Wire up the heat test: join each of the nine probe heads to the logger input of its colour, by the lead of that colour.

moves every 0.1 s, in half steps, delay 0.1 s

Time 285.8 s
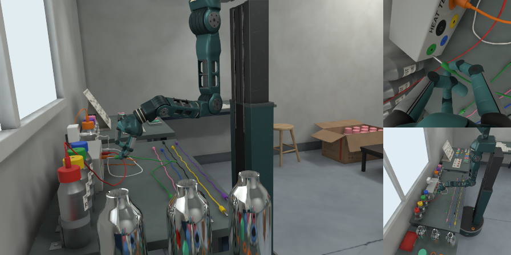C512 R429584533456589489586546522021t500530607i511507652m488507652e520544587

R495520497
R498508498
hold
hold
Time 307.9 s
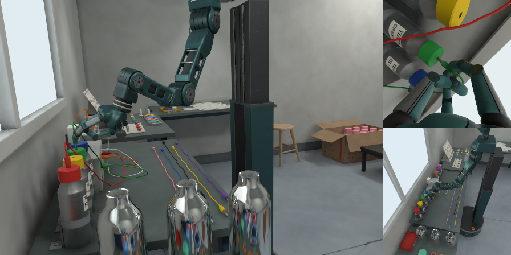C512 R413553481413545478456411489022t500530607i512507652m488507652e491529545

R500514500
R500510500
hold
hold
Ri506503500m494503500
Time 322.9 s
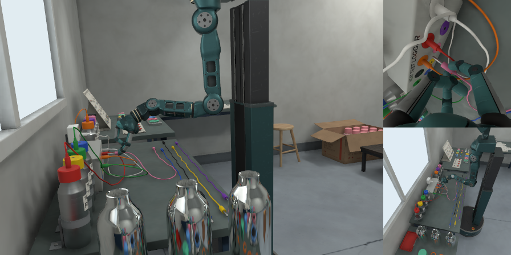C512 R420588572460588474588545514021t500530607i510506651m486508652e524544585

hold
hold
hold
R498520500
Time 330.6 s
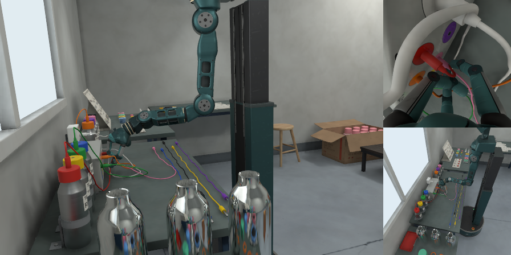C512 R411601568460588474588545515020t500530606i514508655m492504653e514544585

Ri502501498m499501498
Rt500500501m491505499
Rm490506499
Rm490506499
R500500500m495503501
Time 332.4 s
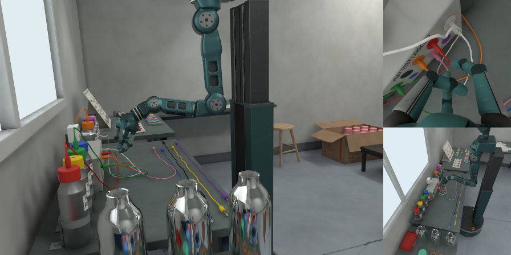C512 R421582577450586511575537555028t500530607i516509653m484509653e529544587

R517454541574474510500
R515458542575474508500
R511466543576476502500
R507474543575478498500
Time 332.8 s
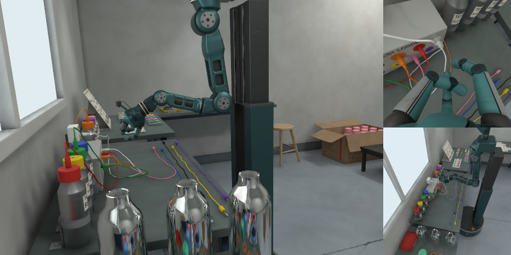C512 R424572587440567543560502580028t500530607i516509653m484509653e534543589

R503484542576478492500
R501490543575480488500
R499494541574480484500
R498496539573480478500
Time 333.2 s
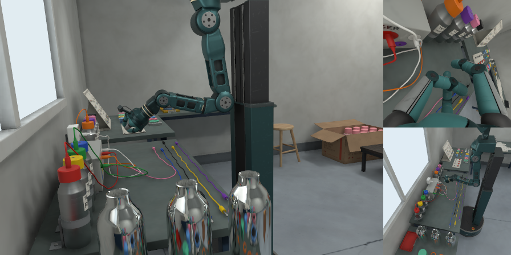C512 R425568597435541564545453576028t500530607i516509653m484509653e534543589

R498498539572480474500
R498500539572480472500
R498500539571480470500
R499500541570480466500
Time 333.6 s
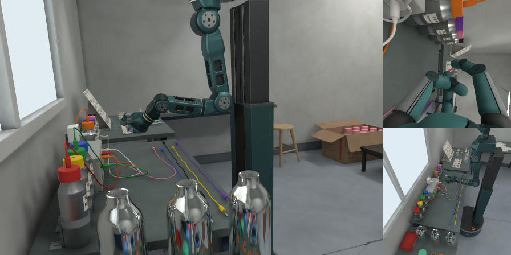C512 R425567605431519570521413544028t500530607i516509653m484509653e533543589

R501498543568480465500
R506496544565478461500
R509498543564480457500
R512500545564480455500
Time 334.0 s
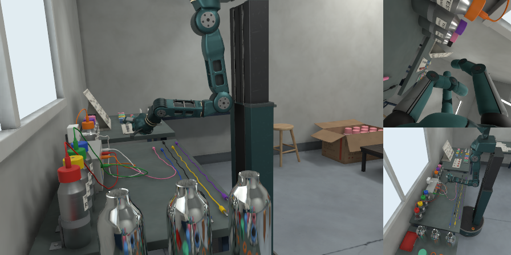C512 R426566614423506564490400498028t500530607i516509653m484509653e534543588

R514502544561480452500
R516506544556482449500
R518508543554482445500
R520510543553482441500
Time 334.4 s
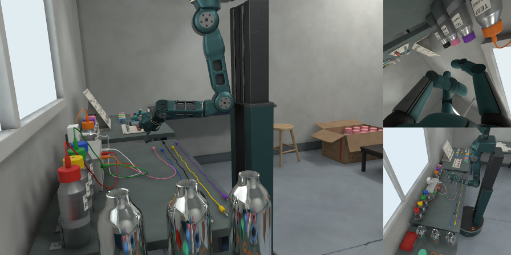C512 R429567623417510555460421454028t500530607i516509653m484509653e536543586

R519510541548482440500
R519512541546482437500
R519516541541482436500
R517518539538482432500
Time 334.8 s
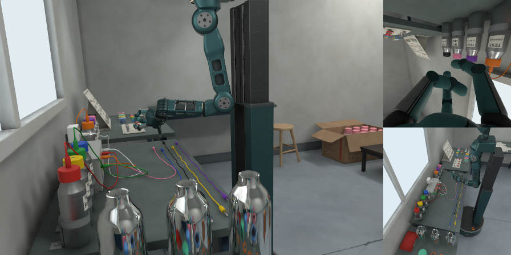C512 R433569631418528550443459429028t500530607i516509653m484509653e536543584

R516520537534480431500
R520524537529478428500
R522528534525476427500
R521530530523474427500
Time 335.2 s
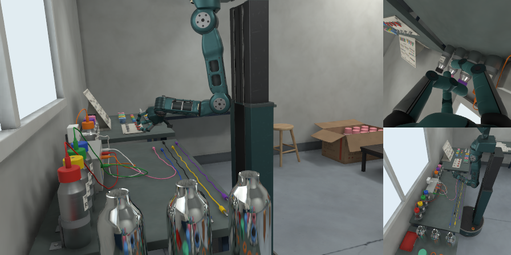C512 R438575640435559548449513415028t500530607i516509653m484509653e530544583

R522536528519472428500
R524540525515470427500
R524544523513468430500
R522548524510466434500
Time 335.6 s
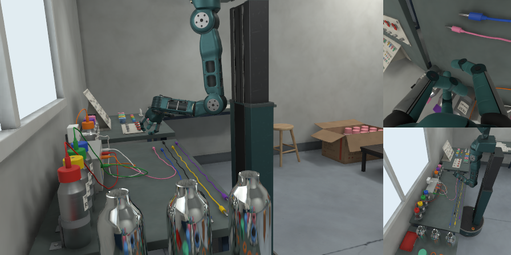C512 R444584646463581545484542411028t500530607i516509653m484509653e524544584

R518554525508468443500
R513556524507474456500
R506548517504484472500
R502536510501492487500
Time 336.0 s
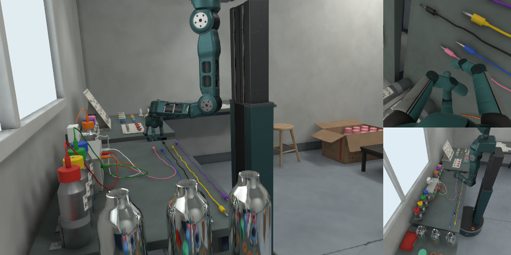C512 R448596651486589544520546413028t500530607i516509653m484509653e519544585

R501520504
hold
R500502500
hold
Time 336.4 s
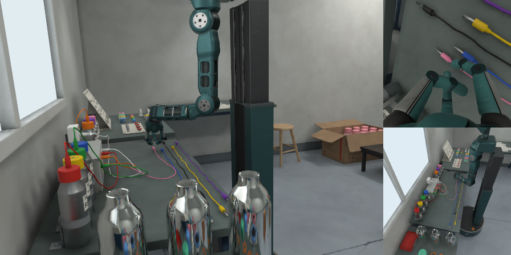C512 R448599652488589544523545414028t500530607i516509653m484509653e518544586

hold
hold
hold
R496512511
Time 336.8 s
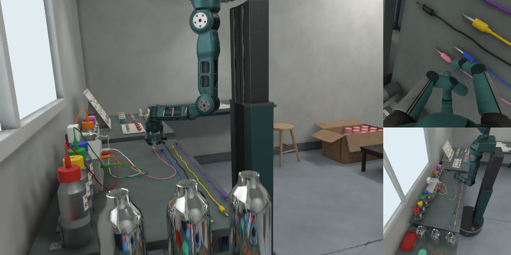C512 R448599652488589544523545414028t500530607i516509653m484509653e518544586

R493524522500498500500
R493528526
R493524522
R495522515
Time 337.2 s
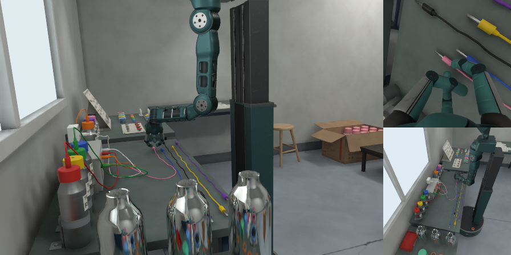C512 R447604656488589544524545414028t500530607i516509653m484509653e515544588

R496518509
R499516504
R500512502
R500508502
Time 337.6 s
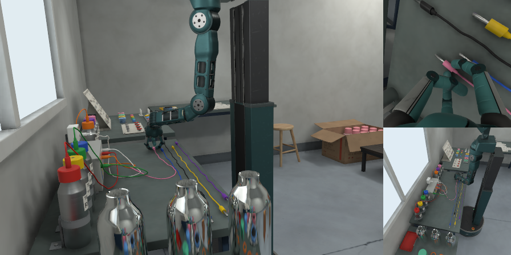C512 R446608658488589544524545414028t500530607i516509653m484509653e513544589

hold
hold
hold
Ri490494499m510494499
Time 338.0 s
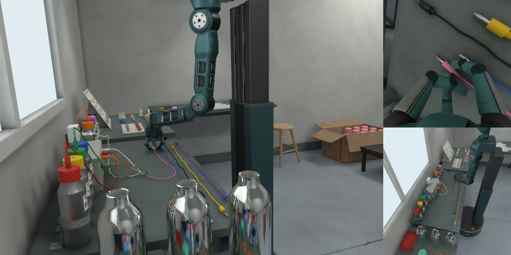C512 R446608658488589544523546414027t500530607i515509652m485509652e513544589

Ri481489489m519489489
Ri483490490m517490490
Ri485492490m515492490
Ri486493492m515493491
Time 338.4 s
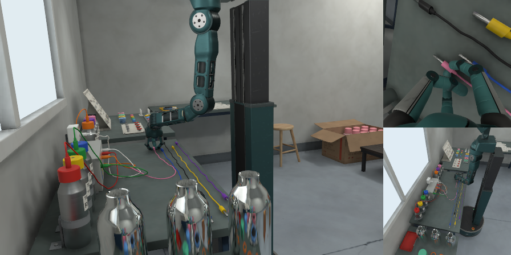C512 R446609658488589544523546414021t500530607i512507652m488507652e513544589

Ri486493492m515493491
Ri486493492m515493491
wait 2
R500480500
R496454501498504502500
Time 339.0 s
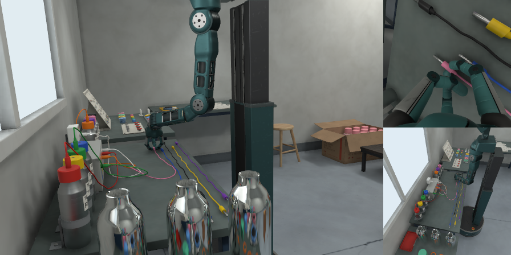C512 R446608658488589544523545414022t500530607i512507652m488507652e513544588

R486426501496508511500
R476410501492514520500
R456398504481522537500
R434394506472528549500
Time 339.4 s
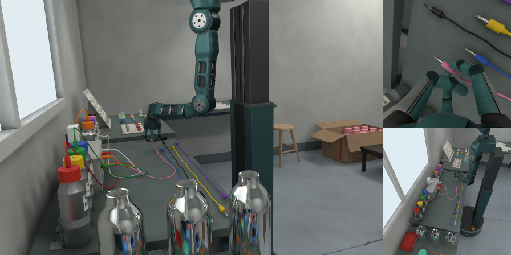C512 R442592658481589541511543411021t500530607i512507652m488507652e513544589

R424396507465532557500
R419402505461532558500
R417402504457530556500
R414400500452526553500
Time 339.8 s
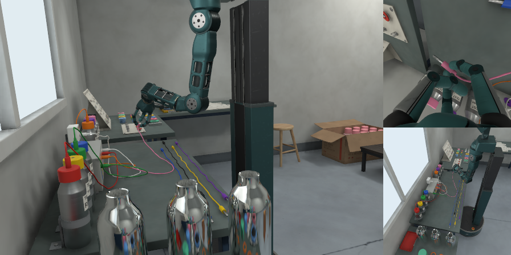C512 R425570660452584526477517404022t500530607i512507652m488507652e502542596

R412400499448522550500
R411404497443520547500
R409414495438518542500
R407426494434516535500
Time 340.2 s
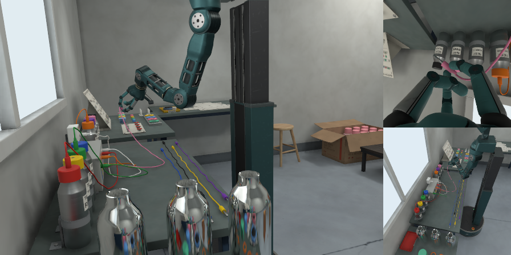C512 R408551659428569510464475410022t500530607i512507652m488507652e491537605

R410450489430516526500
R413474486428516516500
R421492485428518506500
R429504483430520499500
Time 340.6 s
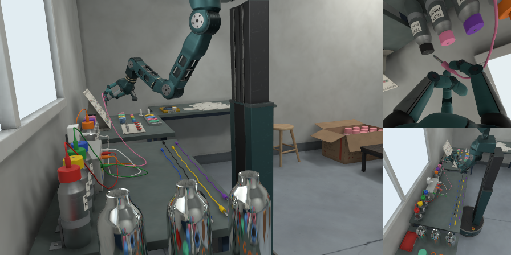C512 R386539656415550487464424446021t500530607i512507652m488507652e474524619

R439514483441518494500
R448520485454516494500
R463522488472510494500
R477520491487504497500
